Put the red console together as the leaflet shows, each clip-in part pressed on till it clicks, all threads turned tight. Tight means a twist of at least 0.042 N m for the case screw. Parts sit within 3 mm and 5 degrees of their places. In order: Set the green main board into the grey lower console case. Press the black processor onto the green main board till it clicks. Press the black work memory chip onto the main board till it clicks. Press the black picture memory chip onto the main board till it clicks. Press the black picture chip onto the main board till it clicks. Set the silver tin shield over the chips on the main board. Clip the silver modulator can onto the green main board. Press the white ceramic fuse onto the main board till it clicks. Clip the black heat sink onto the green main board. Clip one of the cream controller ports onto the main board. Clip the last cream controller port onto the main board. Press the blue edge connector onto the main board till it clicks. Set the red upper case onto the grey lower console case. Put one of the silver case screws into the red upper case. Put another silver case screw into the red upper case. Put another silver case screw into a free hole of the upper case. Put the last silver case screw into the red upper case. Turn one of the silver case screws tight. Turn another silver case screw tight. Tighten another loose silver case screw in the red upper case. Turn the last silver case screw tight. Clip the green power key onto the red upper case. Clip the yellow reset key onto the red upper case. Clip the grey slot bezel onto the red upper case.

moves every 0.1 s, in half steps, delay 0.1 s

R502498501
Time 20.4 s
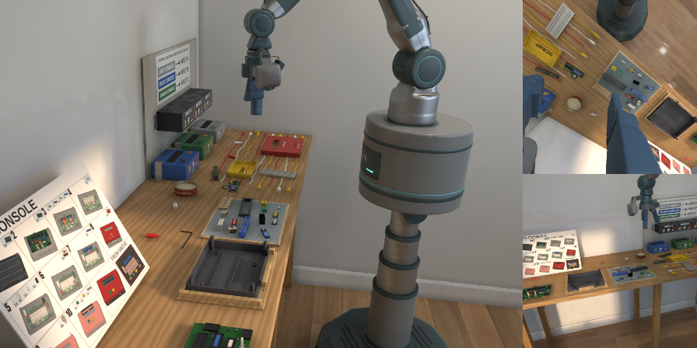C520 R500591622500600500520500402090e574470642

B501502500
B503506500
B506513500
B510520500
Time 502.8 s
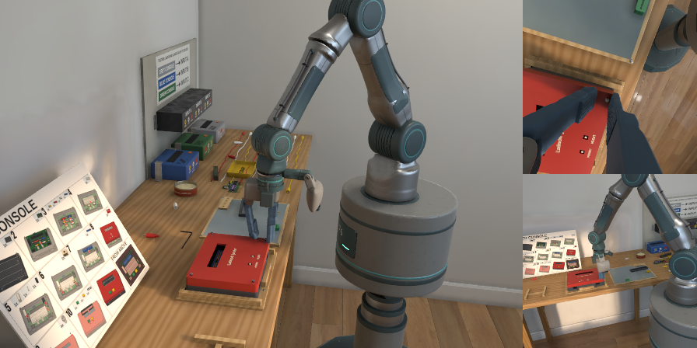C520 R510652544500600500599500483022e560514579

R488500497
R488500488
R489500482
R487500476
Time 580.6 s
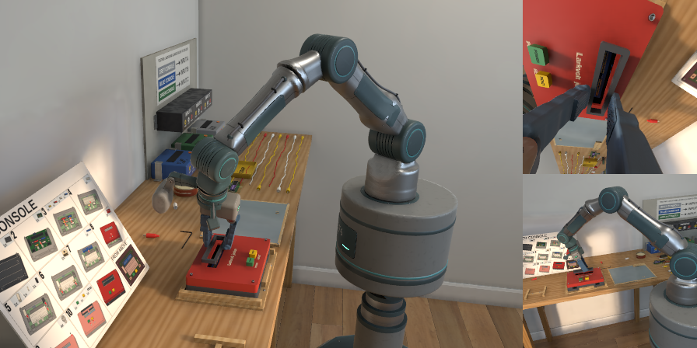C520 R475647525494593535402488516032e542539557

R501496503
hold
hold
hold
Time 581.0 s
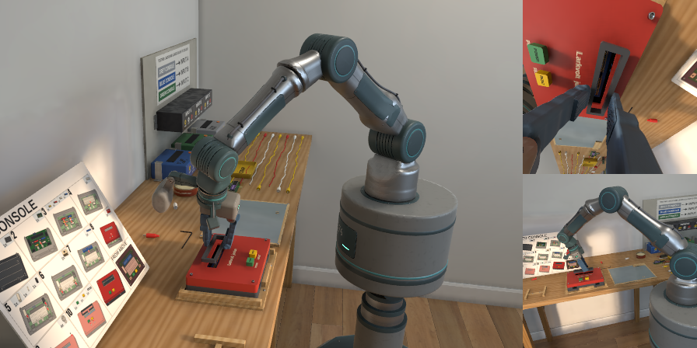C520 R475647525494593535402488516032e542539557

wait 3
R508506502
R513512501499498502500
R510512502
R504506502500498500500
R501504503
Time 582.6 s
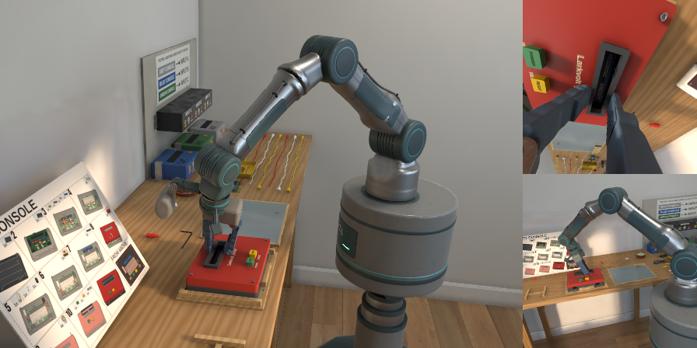C520 R476650525494594534402488515031e541540556

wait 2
R502510505
R503500503
R503496503
R503494503
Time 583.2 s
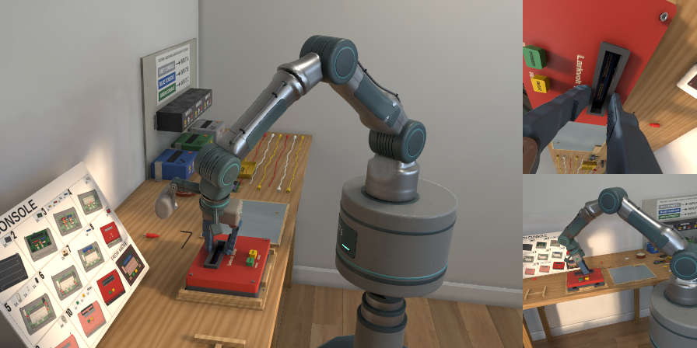C520 R476650525494594535402488515031e542539556

hold
R501492503
hold
hold
hold
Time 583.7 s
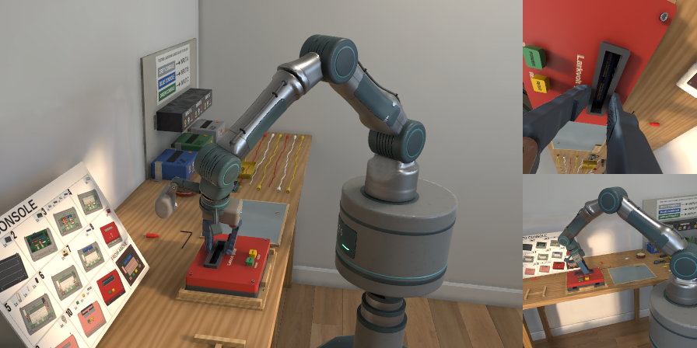C520 R476650526493593535402487515031e542539557

hold
hold
R504496502
R504498502500500500510
R502498501500500500505
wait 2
R503498503
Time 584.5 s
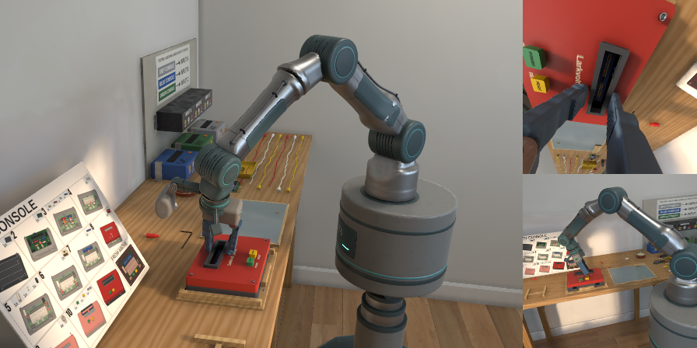C520 R476650525493593535402487515036e542539556

hold
R501494503
R501486503
R501474503500500500505
R501456503
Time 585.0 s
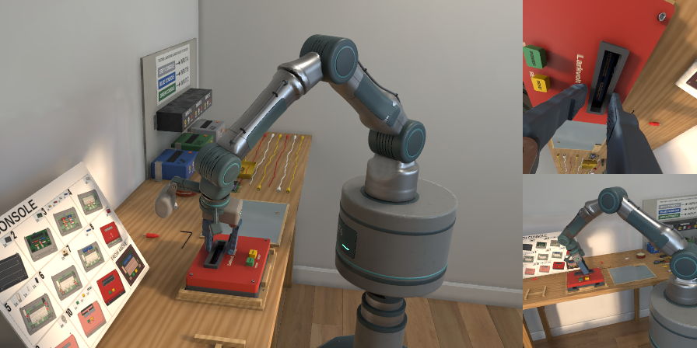C520 R476649526493593535402487515036e543538557

R501438503
R501424503
R501420503
R501434503
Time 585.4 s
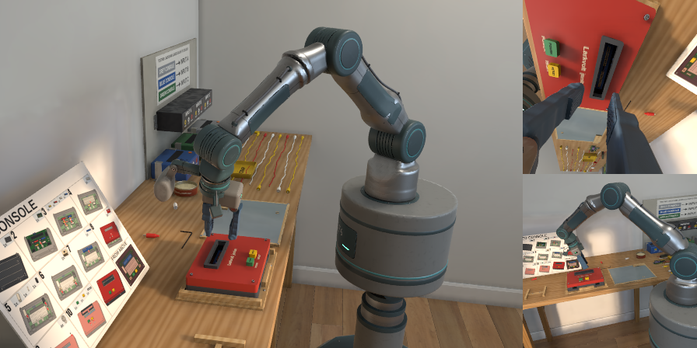C520 R476636526493593535402487515041e546533560

R501452503
R501476503
R502490501
hold
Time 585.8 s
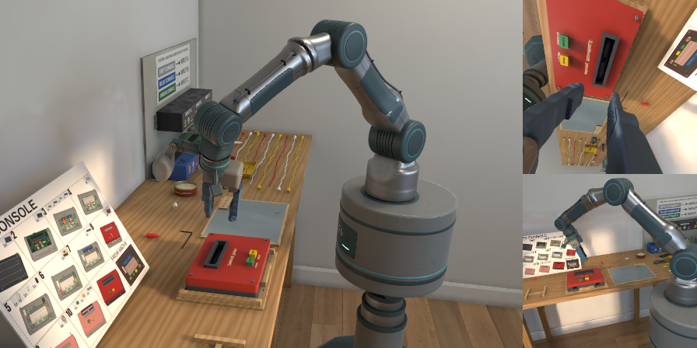C520 R476627526493593535402487515041e547531561

hold
hold
hold
hold
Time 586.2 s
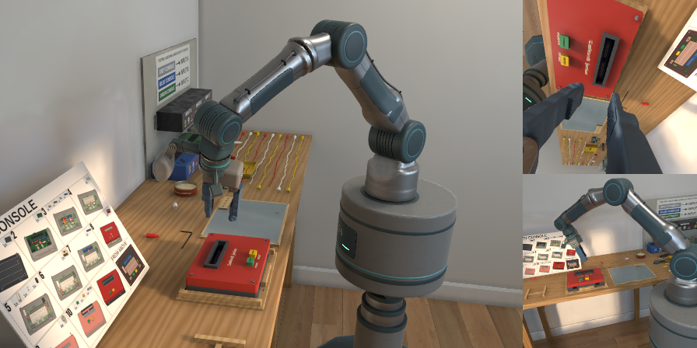C520 R476628525493593535402487515041e547531561

hold
hold
hold
hold
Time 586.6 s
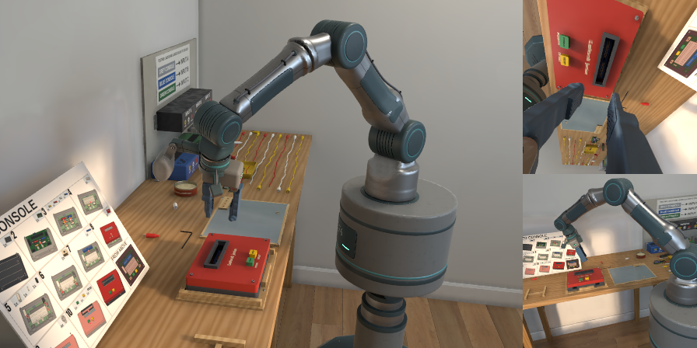C520 R476628525493593535402487515041e547531561

done
